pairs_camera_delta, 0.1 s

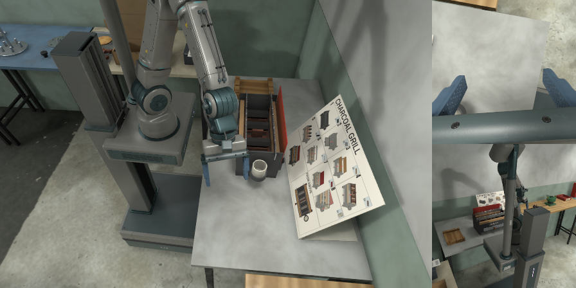R 31 97 741, 9 89 44, -98 16 -12, 100. Base. Camera 857, 0 -64 -77

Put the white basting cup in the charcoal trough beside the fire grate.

position x=-25 y=+14 z=-20 rotation rx=-0.5 ry=-2.3 rz=-2.6 | base forward=+0 left=+0 turn_left=+0.0
